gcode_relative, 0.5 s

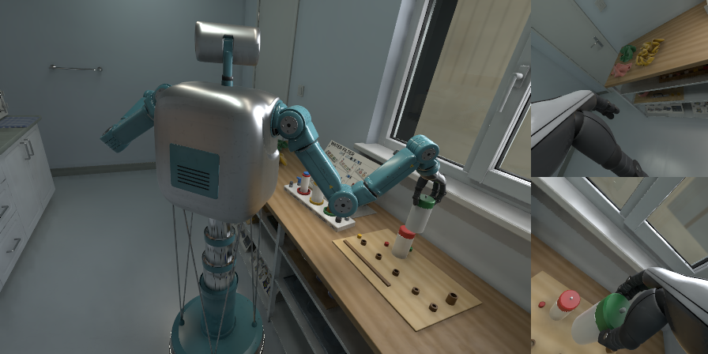R 171 -699 310, 0 0 -100, 61 -79 0, 52, tips 15 12 124, 24 79 125, 7 79 125. L 329 482 281, 0 0 -100, -100 0 0, 96, tips 15 12 123, 21 -106 124, 4 -106 125. Base. Camera -800 -471 741, 85 31 -43, 38 -92 8

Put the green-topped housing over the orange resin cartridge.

T1 G91 G1 X1.3 Y11.8 Z13.5 A0.0 B0.0 C6.8 S37.7
